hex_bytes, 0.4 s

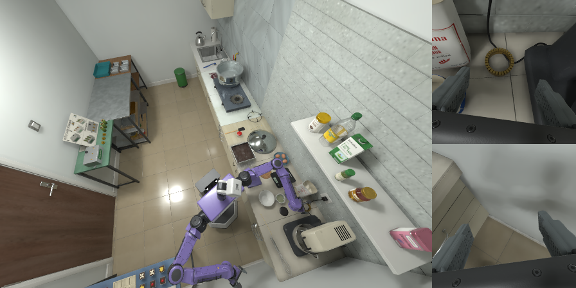R 135 1421 -335, 54 74 -40, -59 0 -81, 94. L 712 1382 154, 69 73 3, 3 1 -100, 94. Base. Camera 1553, -3 87 50, 100 4 0

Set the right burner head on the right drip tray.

8008008008008008000007DB7F5BEF9098366DB000800800800
